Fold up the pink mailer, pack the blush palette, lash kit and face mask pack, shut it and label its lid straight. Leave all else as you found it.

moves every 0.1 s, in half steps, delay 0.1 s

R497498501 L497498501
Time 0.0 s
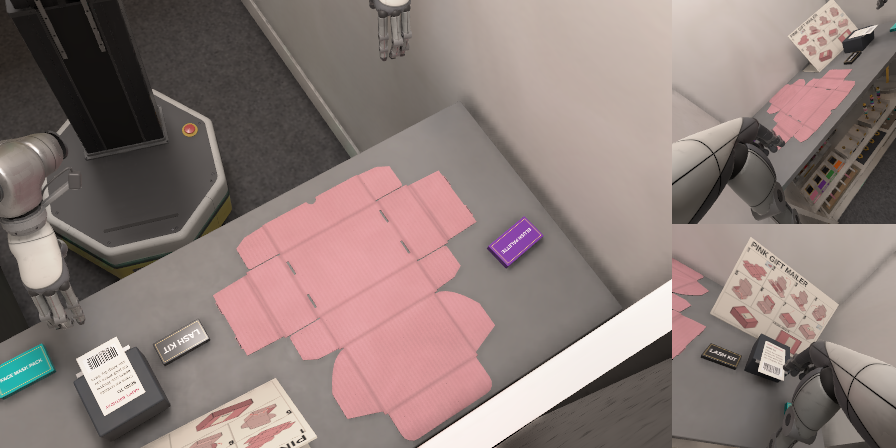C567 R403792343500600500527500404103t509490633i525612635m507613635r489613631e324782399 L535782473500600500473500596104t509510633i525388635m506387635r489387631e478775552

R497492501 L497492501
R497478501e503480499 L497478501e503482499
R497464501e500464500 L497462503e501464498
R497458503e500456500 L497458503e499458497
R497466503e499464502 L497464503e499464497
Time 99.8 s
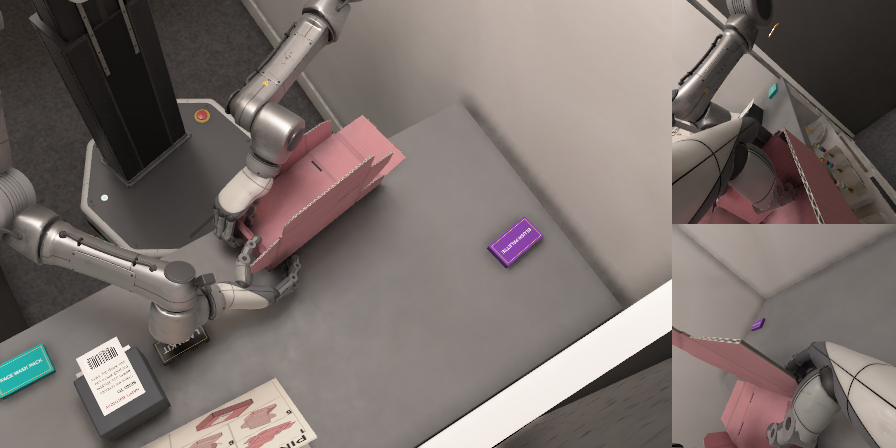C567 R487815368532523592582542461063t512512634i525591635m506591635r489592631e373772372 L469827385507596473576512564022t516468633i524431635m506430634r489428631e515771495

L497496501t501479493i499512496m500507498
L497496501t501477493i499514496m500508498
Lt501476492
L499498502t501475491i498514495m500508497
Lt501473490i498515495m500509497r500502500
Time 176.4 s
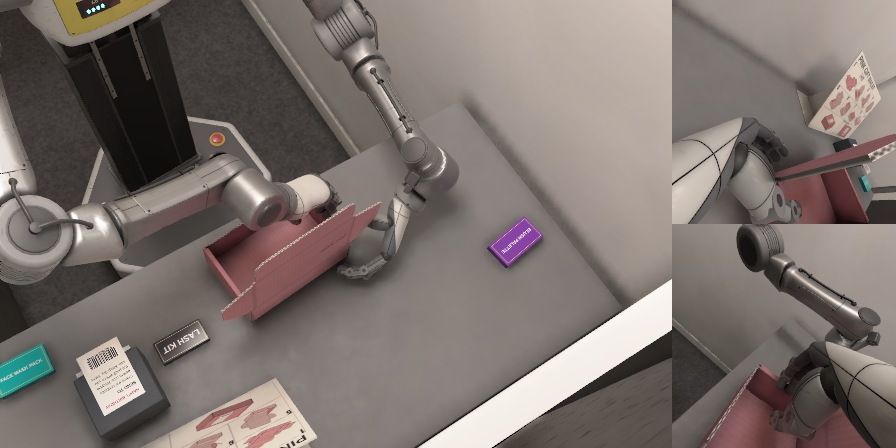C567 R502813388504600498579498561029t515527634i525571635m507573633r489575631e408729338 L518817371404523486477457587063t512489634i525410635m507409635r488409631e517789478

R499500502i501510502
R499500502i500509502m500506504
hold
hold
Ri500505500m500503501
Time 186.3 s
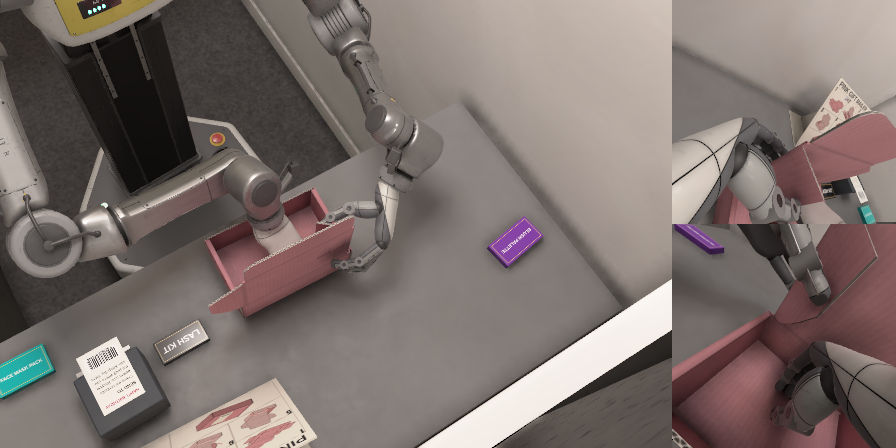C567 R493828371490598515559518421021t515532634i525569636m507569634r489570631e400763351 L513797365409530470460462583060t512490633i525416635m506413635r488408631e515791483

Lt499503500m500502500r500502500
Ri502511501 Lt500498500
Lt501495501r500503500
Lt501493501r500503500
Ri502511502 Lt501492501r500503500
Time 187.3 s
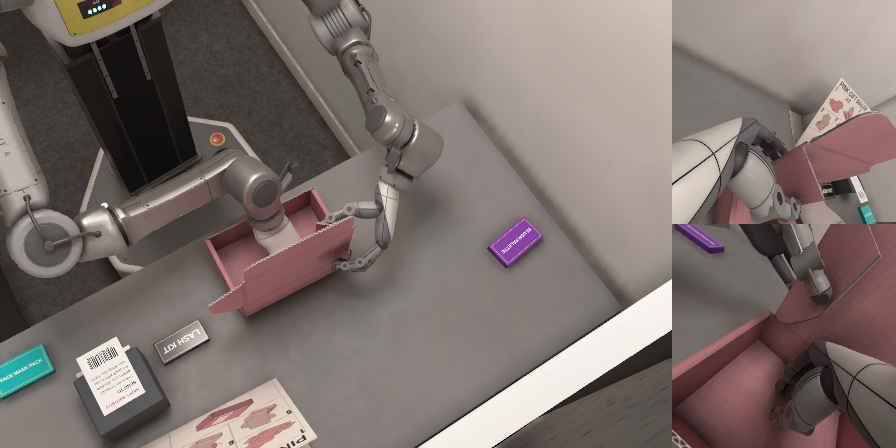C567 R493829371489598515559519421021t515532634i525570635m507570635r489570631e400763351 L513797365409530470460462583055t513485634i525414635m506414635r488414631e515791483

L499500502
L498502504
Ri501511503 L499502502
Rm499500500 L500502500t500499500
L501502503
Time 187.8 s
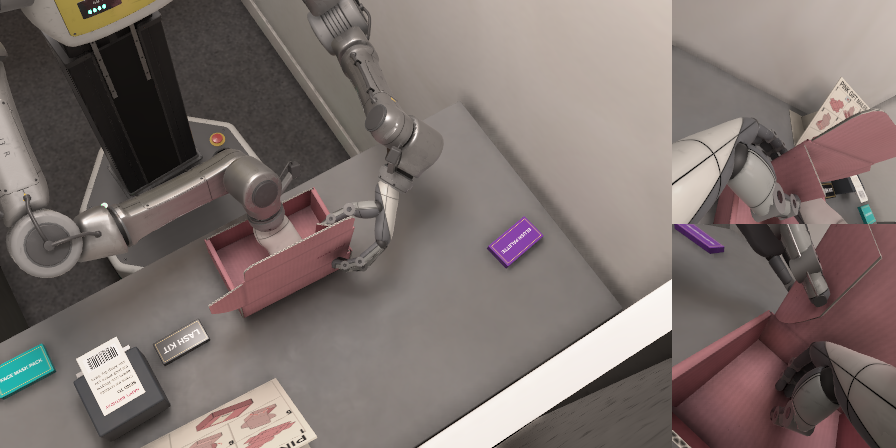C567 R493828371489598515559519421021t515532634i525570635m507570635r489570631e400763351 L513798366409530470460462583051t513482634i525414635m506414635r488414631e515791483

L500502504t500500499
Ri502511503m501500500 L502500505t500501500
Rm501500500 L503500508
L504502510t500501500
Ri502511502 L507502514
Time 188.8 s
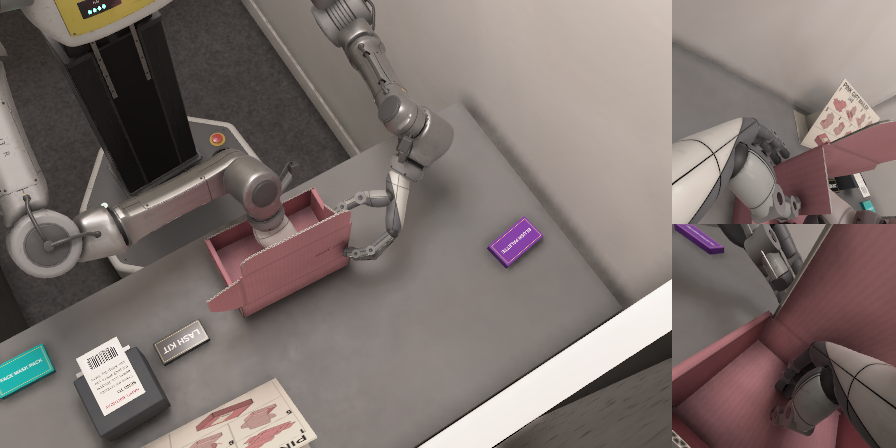C567 R493828371490598515559518421021t515532634i525569636m507569635r489570631e400763351 L519799372409530471461462584053t513484634i525414635m506414635r488413631e517791488

L524504514
L534502517
L534500517
L518498510
hold
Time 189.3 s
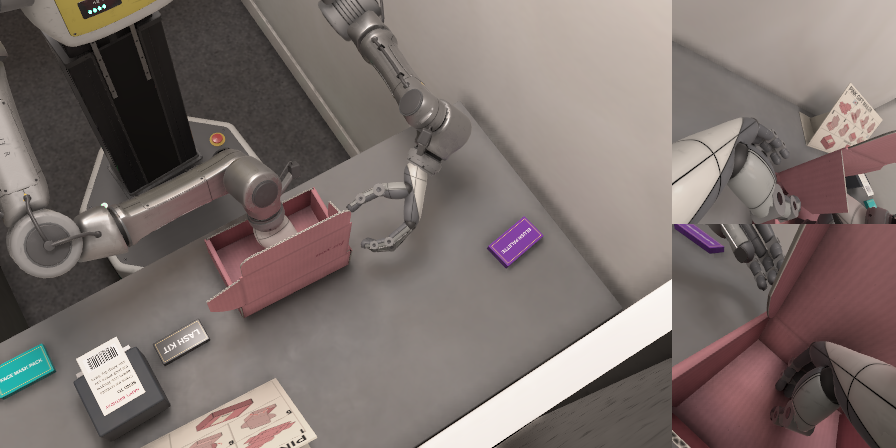C567 R493829371489598515559519421021t515532634i525570635m507569635r489570631e400763351 L527800377409530471461462584053t513484634i525414635m506414635r488414631e521789490

Rm499501500
hold
Ri502510503e497518512
R494516504e486550533
Re479574554
Ri501510503m501502501e481578566
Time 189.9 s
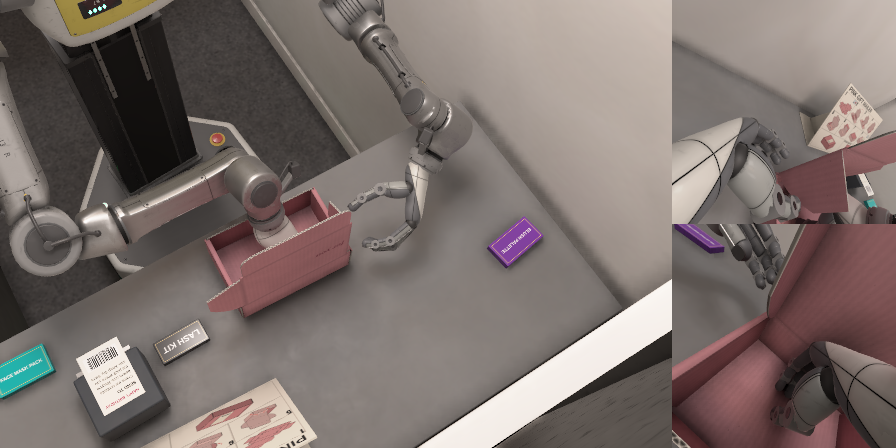C567 R493828371489598515559519421021t515532634i525570635m506569635r489570631e399767354 L527800377409530471461462584053t513484634i525414635m506414635r488414631e521788491

Re486576574
Re491572579
Ri502510502m500501500e496554568
hold
hold
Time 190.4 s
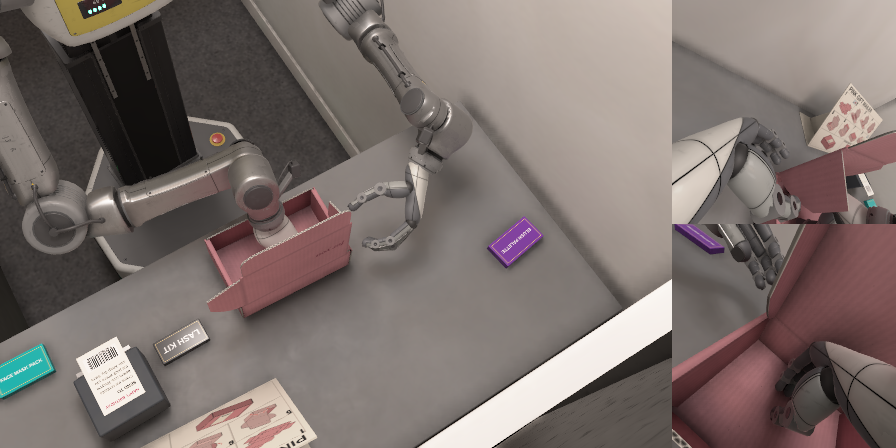C567 R493828371490598516559519421022t515532634i525570636m507570636r489570631e395785371 L527800377409530471461462584053t513484634i525414635m506414635r488414631e521788491

hold
R491500505 L518496536502500496500t500498500i500502500m500502500r500502500
R490482509t500499500i502511502r500501500 L533492572503502493500t501495500i500506500m500506500r500506500
R489454515t499495500i501513500m500504500r500505500 L518486586505506483500t501492500i500509500m500509500r500509500
R487430521t499492500i499506499m500507500r500508500 L494482582509508473500t502490500i500510500m500510500r500510500
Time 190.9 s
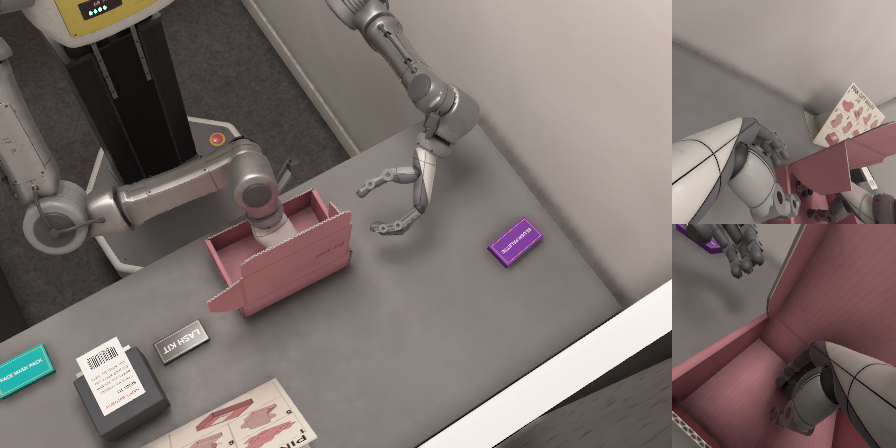C567 R492826372488598516558520421027t515531634i526579638m507571636r489571631e395786372 L532799386410535472460462583046t513481634i525418635m506418635r488418631e523787497

R481416514t498490500i498502498m500510500r500510500 L475482576511510468500t502490501i500511500m500511500r500511500e507488561
R474414500503500499500t498489500i499502499m500510500r500511500 L462484571511510468500t501492501i500505500m500505500r500505500
R460428486509502493500i499503499m500508500r500508500 L449488559513510469500t500498500i500504500m500504500r500504500
R444446474517506485500r500505500 L437494547513510469500i499500500m500501500
R432468465521510481500 L424500527513512469500t500495498i499504499m500503499
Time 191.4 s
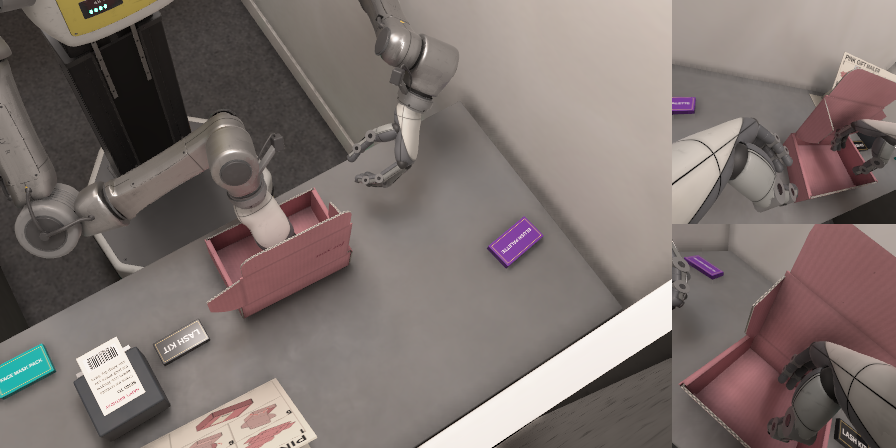C567 R485806373493598521558521422051t513517634i525585636m507584636r489585631e394784369 L524797406423562484455466583024t515470634i525429635m506429635r488429631e524784515

R426484460522510479500t500499500 L418502505511512468500t500499500i500501500m500501500
R426492458520508478500 L418504483511510470500t500497500i500502500m500501500
R427494457520508478500e400508506 L420502469511510470500t501490497i500506498m500503499
R429494453522510479500 L425502458511510468500t500501500i500499500m500499500
R431494452522510479500 L428500450511508468500t499503501i500498501m500499500
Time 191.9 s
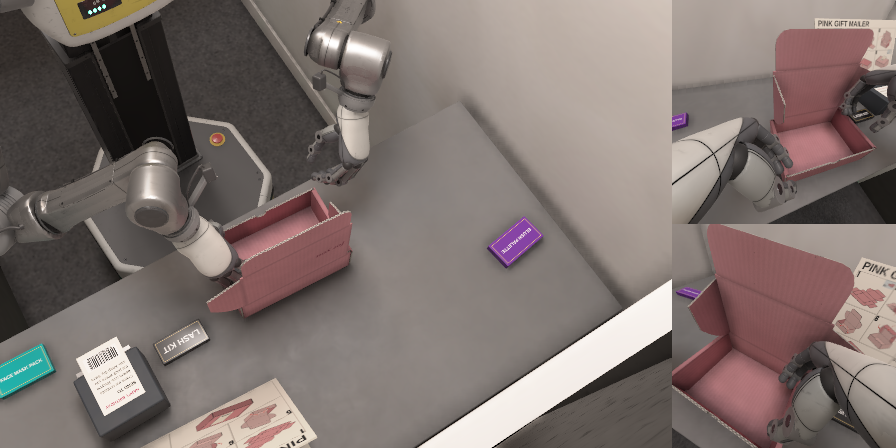C567 R467801362515591539556525421053t513516634i524586636m507585636r489586631e368788370 L504799404445583498454471584013t516463632i524435634m506432635r488430631e524786510

R435496449521510481500 L433500448511508468500t499506502
R441498445520510478500 L439502444511510468500
R453500437520510478500 L447504435511510468500
R468500430520510478500 L458508430511510470500
R487502423522510479500 L475520429511510470500
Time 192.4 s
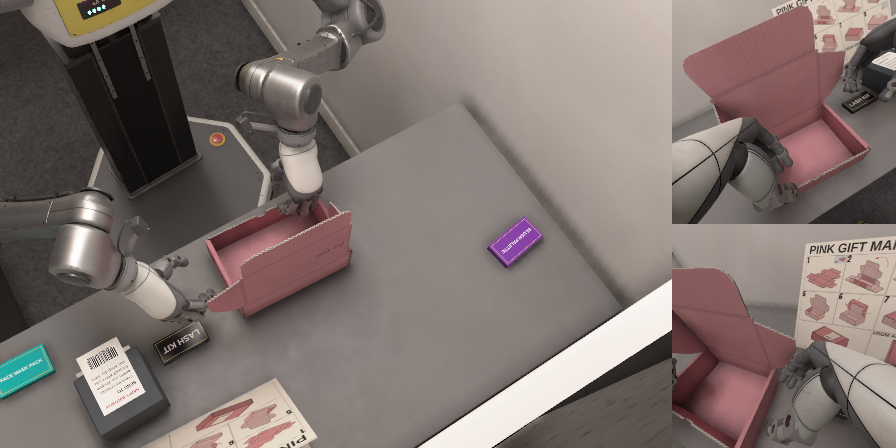C567 R452800347536576554555530422053t513516634i524586636m507585636r489586631e346788375 L489800388473596511452476585022t515468634i525431636m506431635r488430631e523786480

R504506424522510479500 L491534433510508472500
R517506427519510480500 L498556443505504483500
R525506430519510480500 L499578456500502494500
R530506433520512478500 L500592470
R533508438519512480500 L500592478
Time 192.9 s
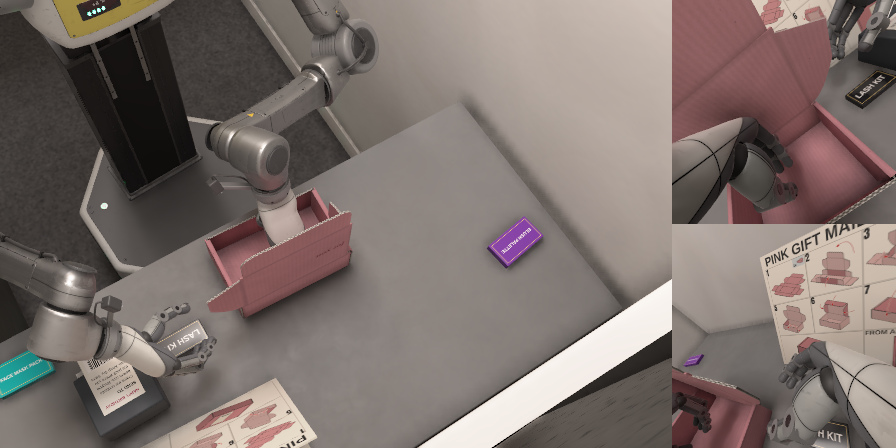C567 R456801326555554564555535424053t513516634i524586636m507585636r489586631e348787372 L487815372491598519453479585022t515468634i525431636m506431635r488430631e518783462

R542508451519510480500 L501570487
R552506470519510480500 L505542493
R559504509515510485500 L504526500
R558502542509506489500 L501520503
R538498538 L500516506
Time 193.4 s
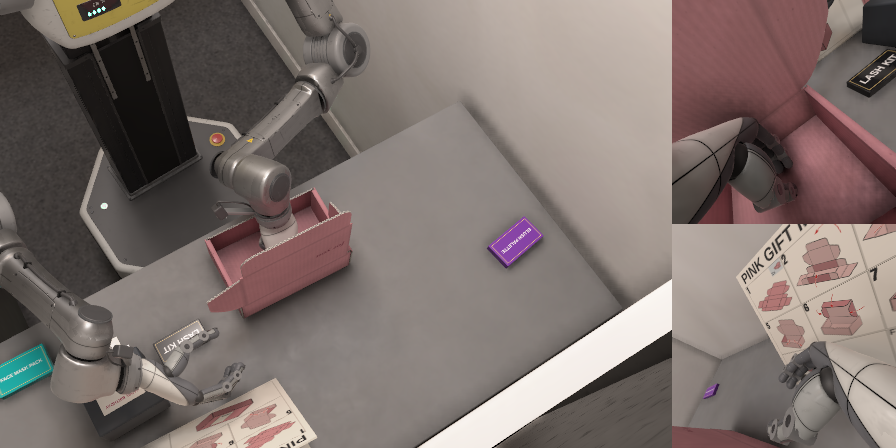C567 R469802319568532566555538426053t513516634i524586636m507585636r489586631e361788370 L488829368491598518453480586020t515468634i524433635m506431635r488430631e514786463

R515498517501502498500 Li501497501
Li501496501m500499501
hold
R498498506 Li501494501
R486498524 Li501493502
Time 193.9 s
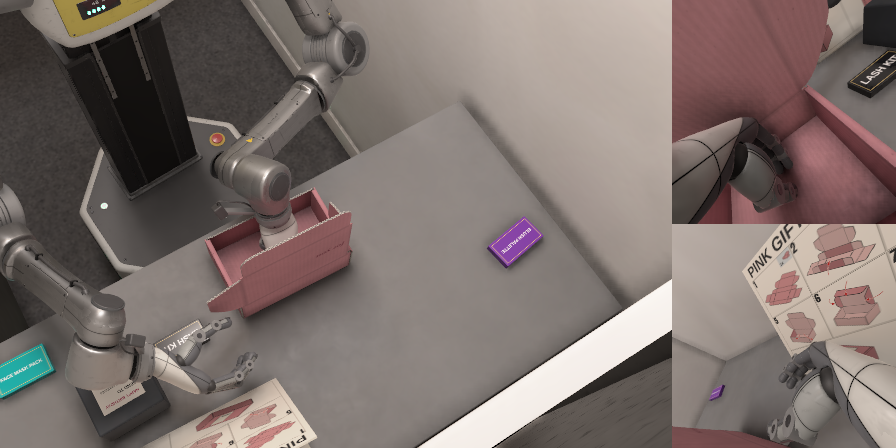C567 R473802322569530566555538425053t513516634i524586636m507585636r489586631e363790373 L488829367491598517453481586019t515469634i524434634m506432635r488430631e514786463

R472498540 Lm500497501
R473498543 Li502492503
R483498534500500500500 Li502492503m501497502
R489500530 Li502492503
R492500534t500497500 Li502491502m500497501
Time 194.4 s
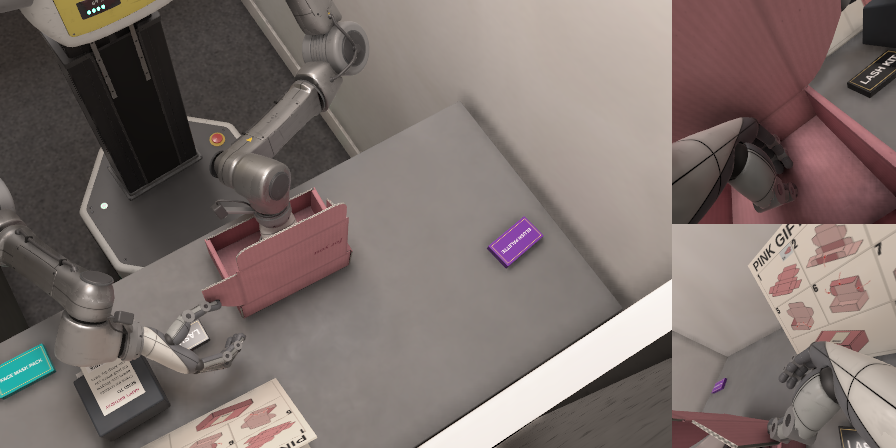C567 R467802331569530565554538425051t513518634i524586636m507585636r489586631e357793379 L488829368491598517453481586020t515469634i525433635m507431635r488430631e514786463

R499496539 Li502490502m500496501
R504492543t499495500
R512490544500502500500t499493500 Li502489503m500496502
R522490542t500498500i500498500m500497500r500498500
R530488537i500499500m500499499r500496500 Li502488503
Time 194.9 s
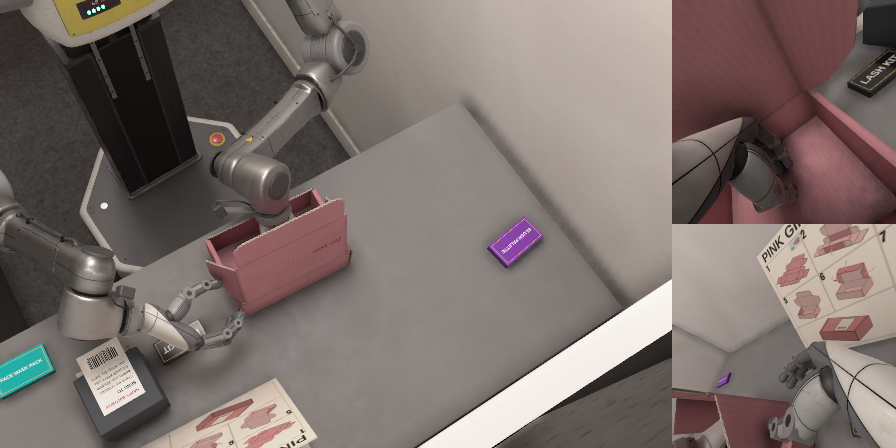C567 R468801341570530565553538424051t513519634i524586636m507585636r489586631e354796386 L488829368491598517452481586020t515469634i525433635m507431635r488430631e514786463

R535488530t500508499i500496499m500497499r500494500e531510515
R536490524t501520497i500489499m500495499 Li502487502
R536492517t502523495i500487498m500493499r500496500
R534496512t502524494i499487498m500492499r500496499 Lm500496502
R532498511t501516496m500493499r500496499 Li502486503
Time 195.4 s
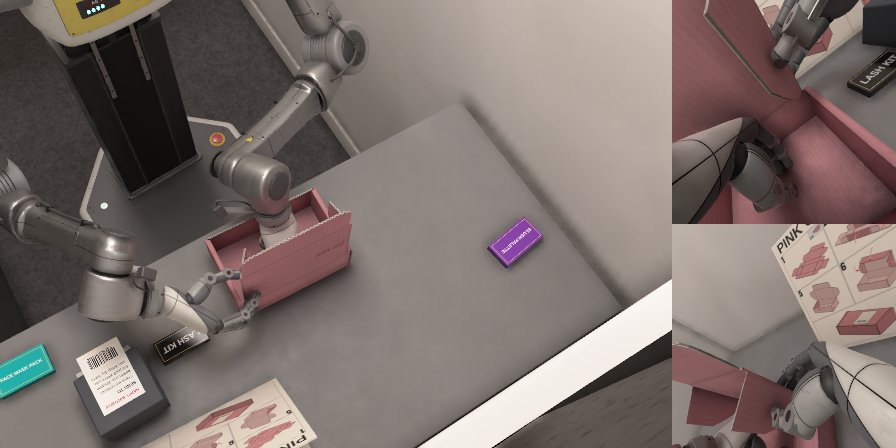C567 R476799346570530565554538424025t516535632i524573634m507578634r489582631e360798389 L488829368491598517453481586021t515469634i525432635m506431635r488430631e514786463

R526498506502502501500t500512497i499493499m500492499r500495499
R520498504t499509497i500492498m500491498r500495500 Lm500495502
R516498502t498508498i500492498m500491498r500495500 Li502487503
R514496504t498508497i500493498m500492498r500495499
R513496505501500498500t498511496i500494499r500495499 Li502486503m501495501
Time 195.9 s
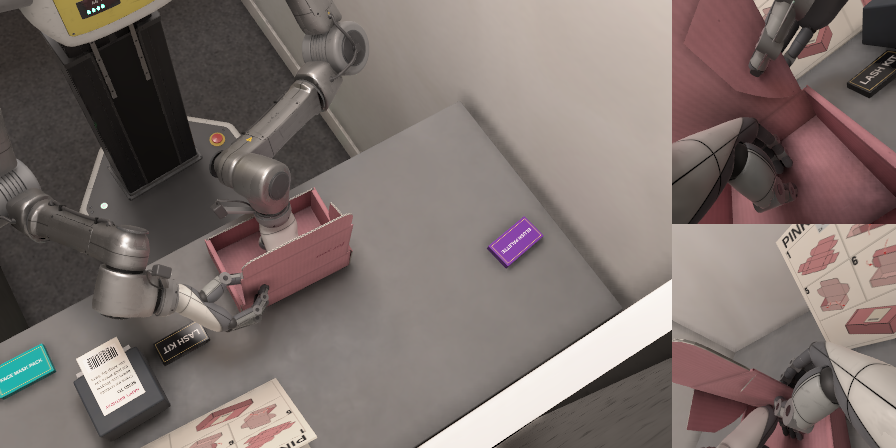C567 R481798347570530564553538424006t518545630i524564632m507570633r489576631e365799389 L488829368491598517453481586021t515469634i525431635m506431636r488430631e514786463

Rt499513495i500494499m499493499
R510494506t499515494i499493498
R510494508t499517493i499492497m499492498r500496500 Li503486503
R510494508t499518492i499491497m500490497 Lm500497501
R510492508t499519492i499490497r500495499
Rt499520491i499489496m500489496r500494499 Lm500498501
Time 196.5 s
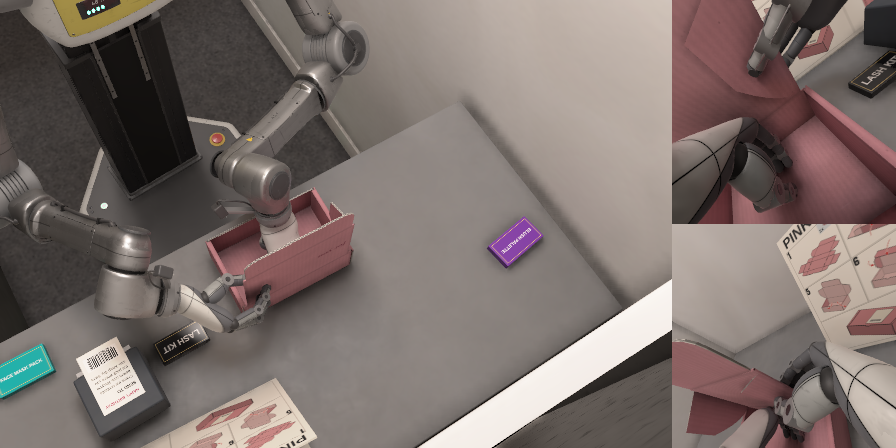C567 R481798346571530564553538424005t518545630i524563633m506569634r489575631e366799389 L488828368491598516452481586022t515469634i524431636m507429636r488430631e514786463

Rt499521490i499488496m500488496
Rt499522490 Li504486502
Rt499522490m499487496r500493498 Lm500499500
Rt499523489i498488495
Rt499523489i498487495
Rt498524489m500487495
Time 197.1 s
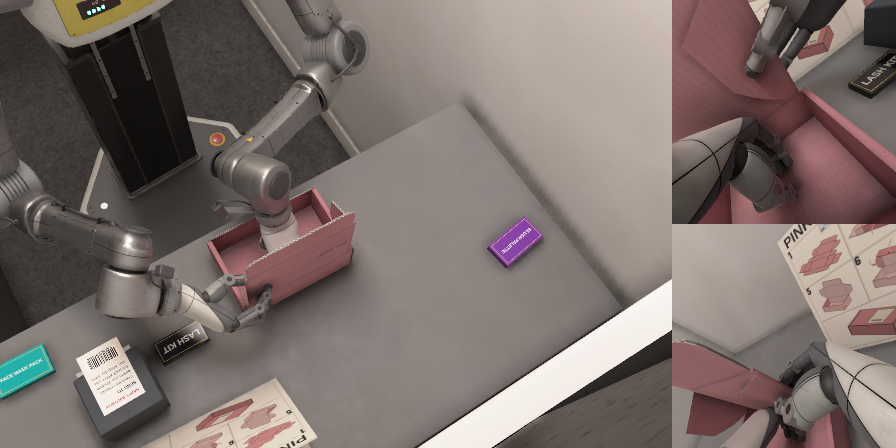C567 R482798347571530564553538424004t518545631i525562633m506569635r489574631e366799389 L488828368491598516452481586022t515469634i525430635m506430636r488430631e514786463

Rt498524489
Rt498524489m499486495
Rt498518492i498489496m499489496r500495499 Li502488502
Rt499506498i499496499m500496499r500498500
Rt500500499i500501500m501500500r500501500 L500516506506500502500
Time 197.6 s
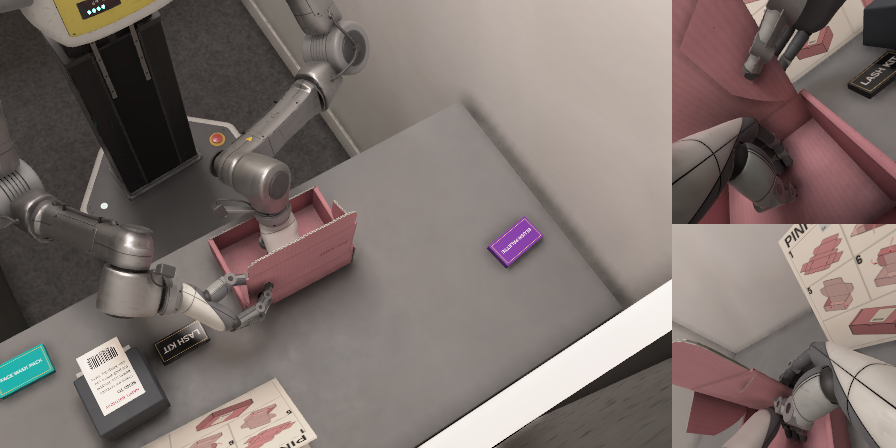C567 R482798347571530564553538424004t518545631i524563634m506569635r489574631e366799389 L488829368491598516452482586022t515469634i525430635m506430635r488430631e514786463

Rt500500499m500501500
Rt500500499r500501500 Lm500499500
Rt500500499i500501500m500501500r500501500
Rt500498500i500503500m500503499r500503500 Li501489503
Rt498490501i500509500m500507499r500507500 Li501490503
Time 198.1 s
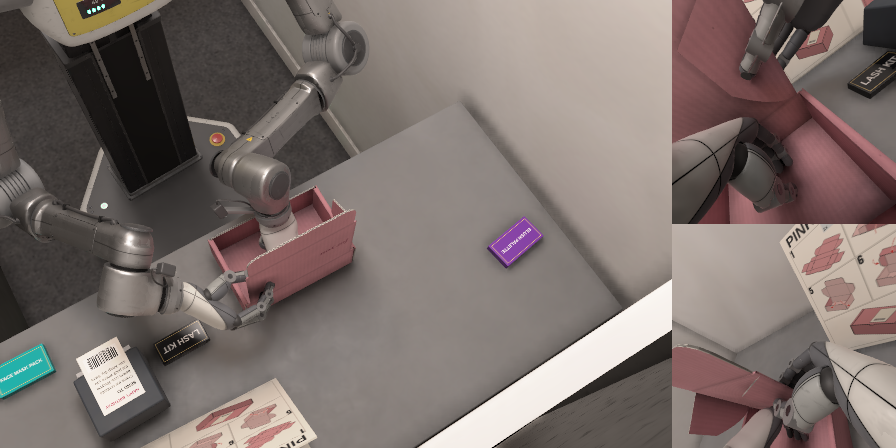C567 R482797348571530564553538424010t517542631i525565634m507571636r489577631e366799389 L488828368491598517452481586023t515469634i525429635m506430635r488430631e514786463

Rt497482502i500515501m500511499r500510500
Rt496476502i500515501m500511500r500511500
Rt496475501i500513501m500510501r500510500
Rt497480500 Lm501500500
Rt498487499i500503500m500502500r500502500
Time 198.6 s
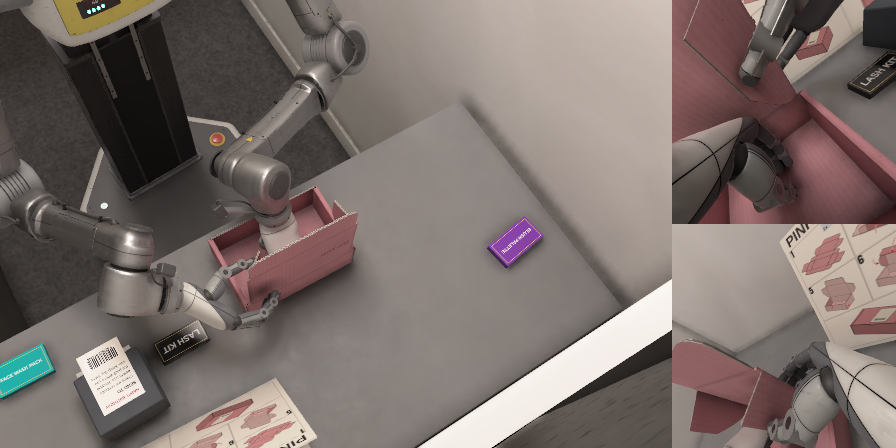C567 R482797348571529564553538424056t512513634i525584635m507586635r489591631e366799388 L488828368491598516452481586023t515469634i525430636m506430635r488430631e514786463

Rt499494499m500499500r500499500 Li502490501
Rt500499500r500498500 Lm499500500
Rt501503500r500498500 L499518508m499501500
Rt501506501r500497500
Rt501508501r500497500 Li501491502
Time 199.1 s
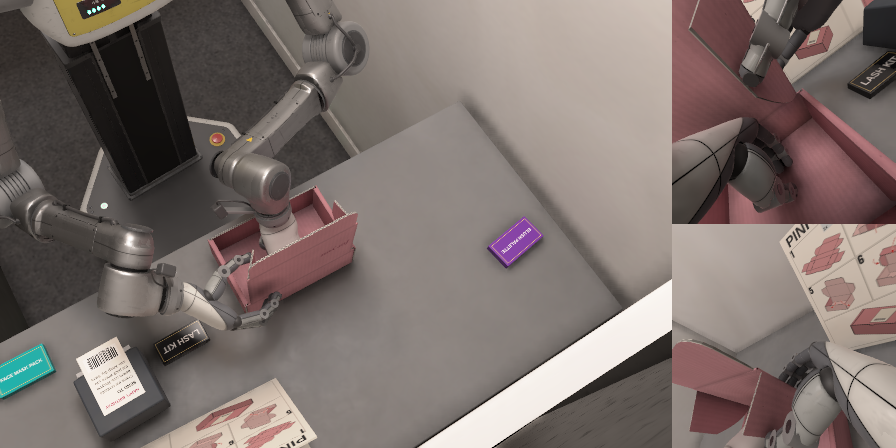C567 R483797347571529564553538424064t511505633i525585635m507586635r489590631e366799388 L488829368491598517452481586022t515469634i525430635m506430635r488430631e514786463

Rt501509501r500497500
Rt501508500r500498500
Rt501507500
Rt501506500r500499500
Rt501505500
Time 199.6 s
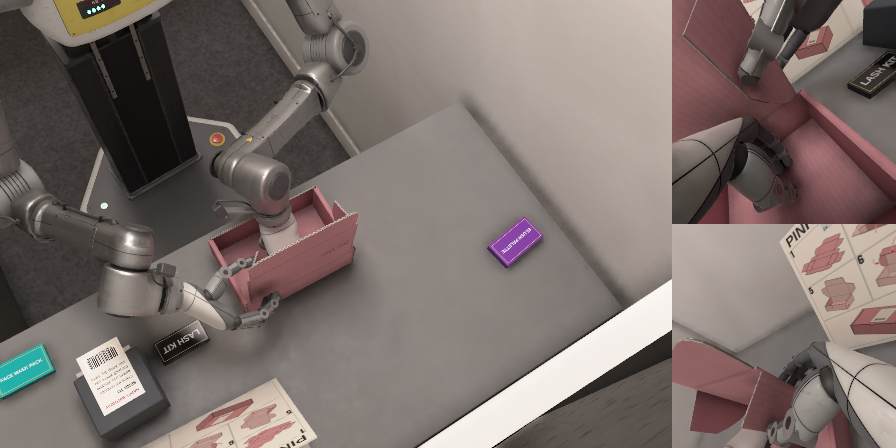C567 R482797347571529564553538424055t513514634i525585635m507586635r489587631e366799388 L488829367491598517453481586022t515469634i525430635m506431635r488430631e514786463

R499500502t501504500 Li501492503
R497502503
hold
R500502500
R498502499
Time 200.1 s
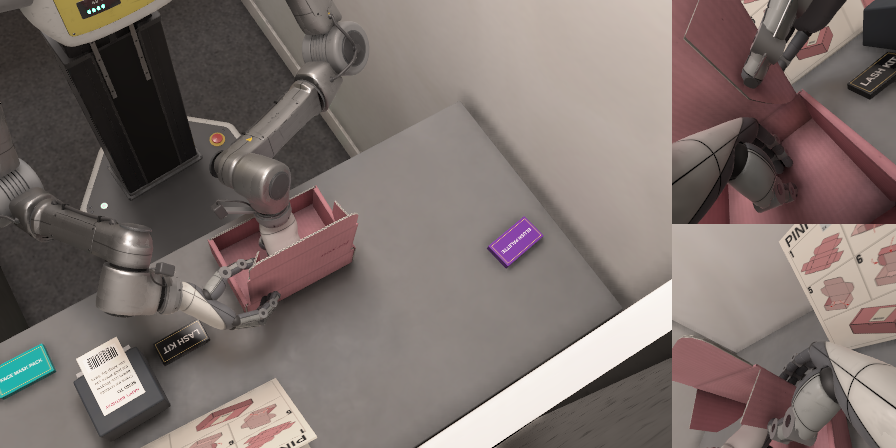C567 R482798348571529564553538424051t513518634i525585635m507586635r489586631e366799389 L488828367491598516453481586022t515469634i525430636m506431635r488430631e514786463

R496502500t500501500 Li502492501
R495502502t500500499
R493500501
R488500502t500499500
R485500500
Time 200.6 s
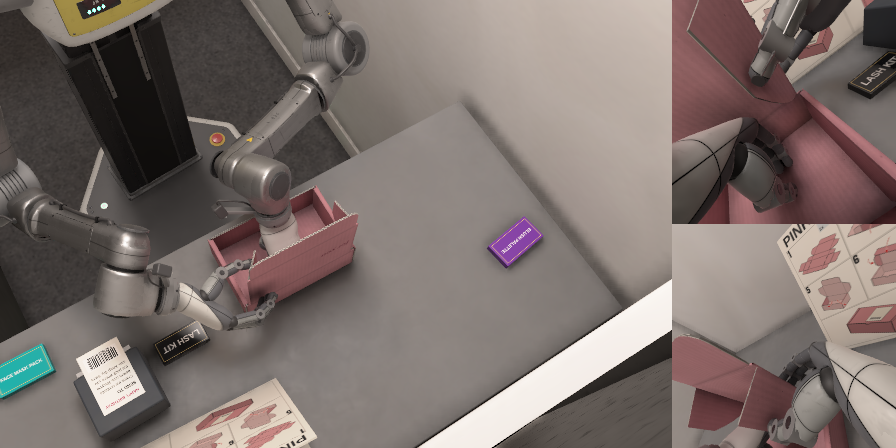C567 R480798348571529564553538424052t513517633i525585635m507586635r489586631e365799389 L488828367491598517452481586022t515469634i525430635m506431635r488430631e514786463

R481502499 Li501492502
R476502496t500499500
R471502492500498500500
R468502489
R472504488
